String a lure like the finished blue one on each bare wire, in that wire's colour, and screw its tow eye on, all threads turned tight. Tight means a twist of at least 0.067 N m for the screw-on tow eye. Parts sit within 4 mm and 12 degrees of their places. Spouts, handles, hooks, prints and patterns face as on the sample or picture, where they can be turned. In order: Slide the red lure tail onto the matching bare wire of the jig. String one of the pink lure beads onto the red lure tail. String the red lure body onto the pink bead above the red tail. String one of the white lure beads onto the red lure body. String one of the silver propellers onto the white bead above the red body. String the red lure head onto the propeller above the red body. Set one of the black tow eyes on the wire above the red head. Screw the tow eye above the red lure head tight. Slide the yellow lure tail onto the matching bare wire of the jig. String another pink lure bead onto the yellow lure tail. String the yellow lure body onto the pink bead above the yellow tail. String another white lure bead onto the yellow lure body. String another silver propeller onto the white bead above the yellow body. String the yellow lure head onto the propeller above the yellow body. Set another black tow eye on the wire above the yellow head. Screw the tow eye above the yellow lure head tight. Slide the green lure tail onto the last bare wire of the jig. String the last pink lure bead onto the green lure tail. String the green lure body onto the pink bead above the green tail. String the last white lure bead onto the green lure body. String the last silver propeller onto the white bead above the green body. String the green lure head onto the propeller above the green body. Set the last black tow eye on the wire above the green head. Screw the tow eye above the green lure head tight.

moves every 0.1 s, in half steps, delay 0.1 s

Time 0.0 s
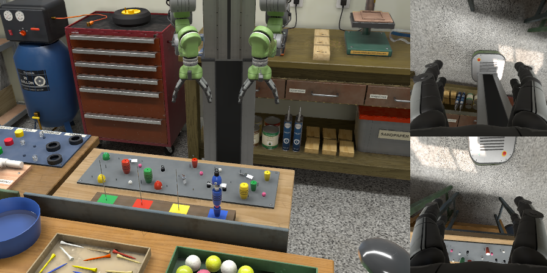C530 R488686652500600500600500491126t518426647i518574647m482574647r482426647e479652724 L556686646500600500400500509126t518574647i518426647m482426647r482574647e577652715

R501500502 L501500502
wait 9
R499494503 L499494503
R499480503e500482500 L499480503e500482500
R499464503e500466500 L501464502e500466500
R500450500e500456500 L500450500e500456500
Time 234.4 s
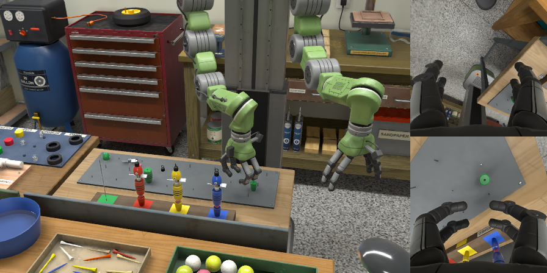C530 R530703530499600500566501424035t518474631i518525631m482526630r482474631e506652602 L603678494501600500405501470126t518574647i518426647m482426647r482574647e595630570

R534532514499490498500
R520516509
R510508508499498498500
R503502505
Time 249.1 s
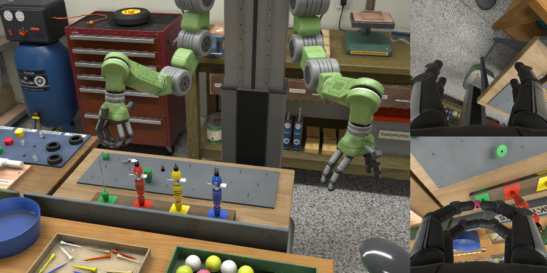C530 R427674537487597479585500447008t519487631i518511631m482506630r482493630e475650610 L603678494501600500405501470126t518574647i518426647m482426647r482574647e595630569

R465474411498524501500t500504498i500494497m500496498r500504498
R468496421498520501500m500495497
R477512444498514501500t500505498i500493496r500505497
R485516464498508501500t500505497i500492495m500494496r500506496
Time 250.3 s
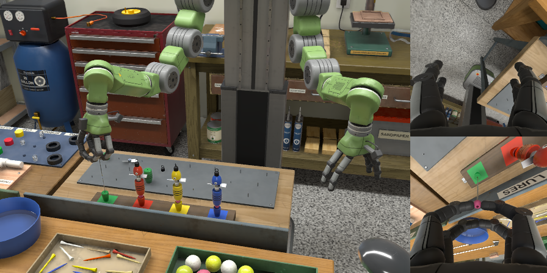C530 R418672516483597482573500432008t519487631i518511631m482506630r482493630e465638590 L603678494501600500405501470126t518574647i518426647m482426647r482574647e595630570

hold
R499502503
R499508503
R499514503
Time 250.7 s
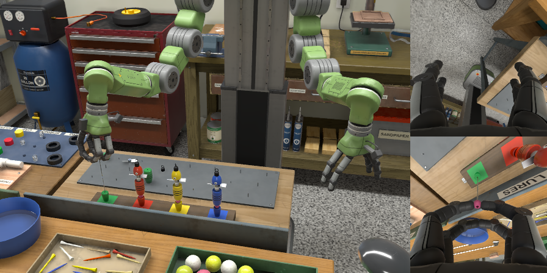C530 R418673515483597482573500432008t519486631i518510631m482506630r482493630e465638590 L603678494501600500405501470126t518574647i518426647m482426647r482574647e595630570

R501518502498500501500
R502522503496500505500
R500528504490500511500
R502538503483500515500
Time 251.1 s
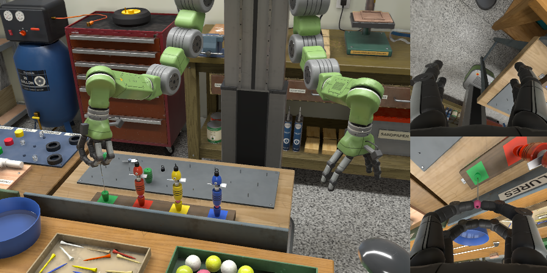C530 R418677515481596480573500432008t519486631i518510631m482506630r482493630e466640591 L603678494501600500405501470126t518574647i518426647m482426647r482574647e595630570

R503548505479500520500
R503556505476500522500t500503498i500495497
R501558506474500523500t500504498m500496498
R502552503476500522500i500494496m500495497r500504497
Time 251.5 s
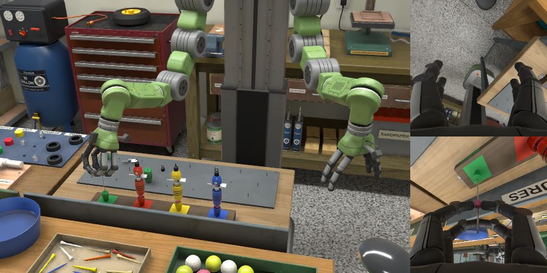C530 R418687515469589466573500432008t519487631i518510631m482506630r482493630e473650601 L603678494501600500405501470126t518574647i518426647m482426647r482574647e595630570

R502546503479500520500t500505497i500493496r500505497
R502540503483500515500i500492496m500494496r500506497
R502536503487500510500r500506497
R499530503t500506497i500491496m500493496r500507496
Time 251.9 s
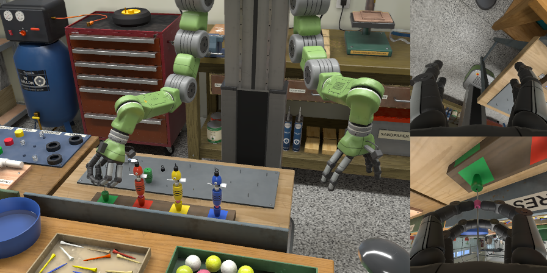C530 R418697515458579455573500432007t519487630i518510630m482506630r482494630e479657611 L603678494501600500405501470126t518574647i518426647m482426647r482574647e595630569

R499528503
R499516503
hold
hold
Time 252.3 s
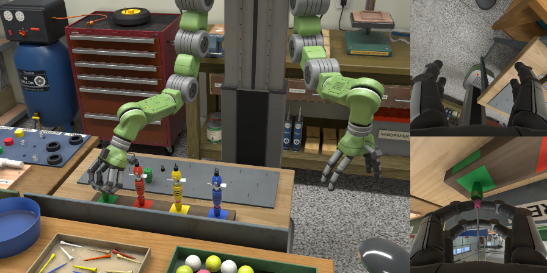C530 R418701515457578454573500432007t519487630i518510631m482505630r482494630e481658613 L603678494501600500405501470126t518574647i518426647m482426647r482574647e595630569

hold
R499500503t500503498i500496498m500496498r500504498
R499502503t500499500i500499500m500499500r500501500
Ri500501500m500501500r500499500
R501502502t500498500i500501500m500502500r500498500
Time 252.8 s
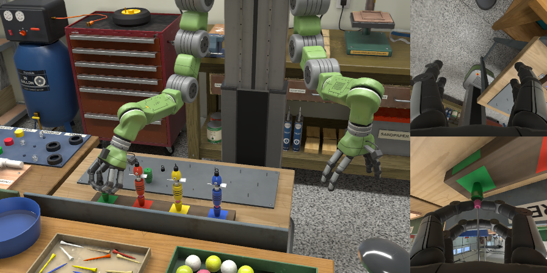C530 R418702516457578454573500432008t519487631i518511631m482506630r482494630e481658613 L603678494501600500405501470126t518574647i518426647m482426647r482574647e595630569

R501502502t500498499i500502499m500502499r500498499
R501500502t500497500i500503500m500503500r500497500
R502484503t500491501i500508499m500512500r500489500
R504464507502500499500t500485501i500513500m500517501r500484501
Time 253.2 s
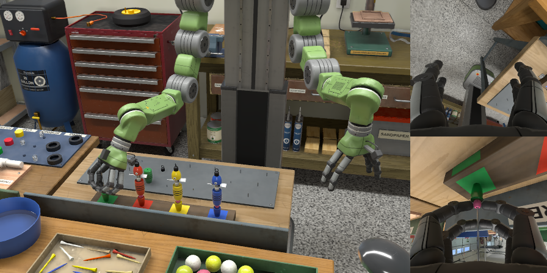C530 R418702516457578454573500432013t519484630i518513631m482508630r482491629e481658613 L603678494501600500405501470126t518574647i518426647m482426647r482574647e595630569

R509440511508500493500t499486501i500515500m500519501r500482501
R515424517513500487500t499493500
R524416528519500481500m500507500
R536420539524500478500t500501500
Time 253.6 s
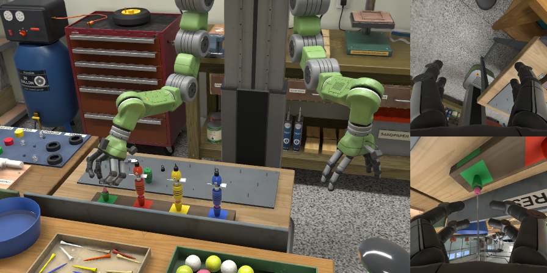C530 R420692518461582458573500432042t518469631i518527631m482527631r482474631e480657611 L603678494501600500405501470126t518574647i518426647m482426647r482574647e595630569

R547442551524500478500t500501500
R558472561524500478500
R566510570525500476500t500501499
R569540571527500474500
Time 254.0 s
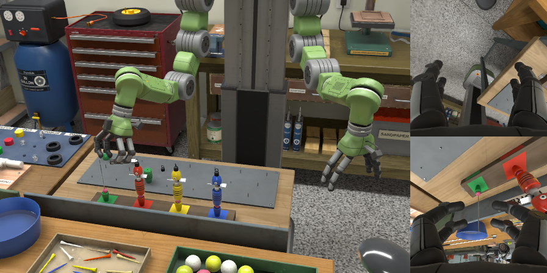C530 R429681528473592471573500432043t518470631i518529631m482529631r482471631e479653609 L603678494501600500405501470126t518574647i518426647m482426647r482574647e595630569

R564566567528500473500
R556578557527500474500
R543578544524500478500
R531570532519500481500
